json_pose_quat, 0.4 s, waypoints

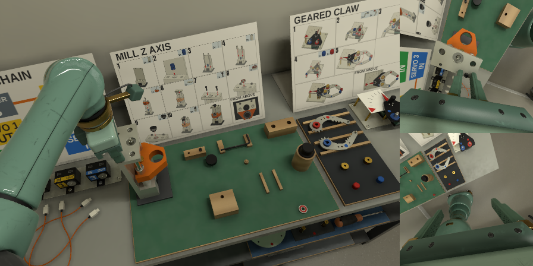R 423 -198 427, 0 0 -100, 0 -100 0, 110. L 452 514 237, 0 0 -100, -93 -36 0, 18. Base. Camera 137 304 737, 58 5 -82, -2 -100 -7
{"right": {"position": [0.423, -0.198, 0.427], "rotation": [0.000, 1.000, 0.000, -0.001], "gripper": 0.110}, "left": {"position": [0.452, 0.514, 0.237], "rotation": [0.000, 0.825, -0.565, 0.002], "gripper": 0.018}, "base": [0.000, 0.000, 0.000]}

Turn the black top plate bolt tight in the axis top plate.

{"right": {"position": [0.423, -0.199, 0.426]}, "left": {"rotation": [0.001, 0.825, -0.565, 0.001], "gripper": 0.000}}
